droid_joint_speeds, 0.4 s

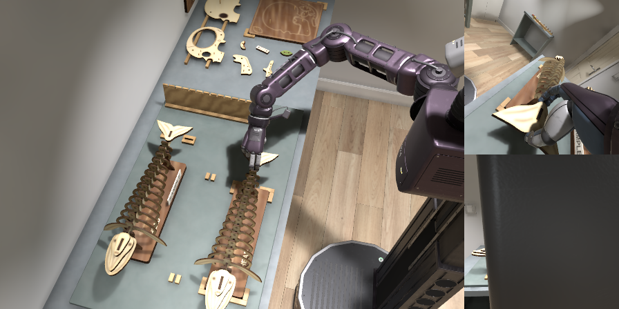R joints 78 42 -104 86 120 -43 -64, 488 -95 149, 0 3 -100, 4 100 3, 55, tips 13 6 104, 21 73 105, 6 74 104, -8 36 47, -18 35 42. Torso joints 796. Base. Camera 402 703 1289, 12 -57 -81, -98 -21 0

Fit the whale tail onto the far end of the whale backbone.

[0.08, 0.05, 0.01, 0.08, -0.02, -0.05, 0.08, 0.25, 0.002, -0.004, 0.000, 0.000, 0.002, 0.000, 0.000, 0.003, 0.000, 0.000, 0.000, 0.000, 0.000, 0.000, 0.000, 0.000, 0.000, 0.000, 0.000]
